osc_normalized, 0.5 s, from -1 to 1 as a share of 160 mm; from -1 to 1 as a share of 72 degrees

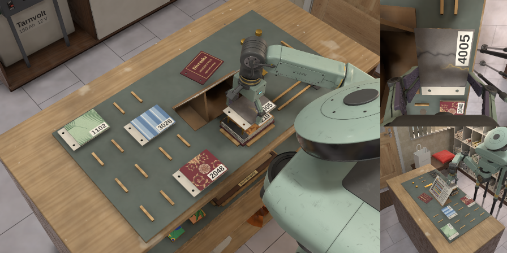R 512 -193 101, 0 0 -100, -100 9 0, 99. Base. Camera 31 569 1198, 41 -44 -80, -74 -68 -1

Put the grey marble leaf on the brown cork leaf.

[0.002, 0.005, -0.150, -0.004, 0.005, 0.000, -0.49, 0.000, 0.000, 0.000]
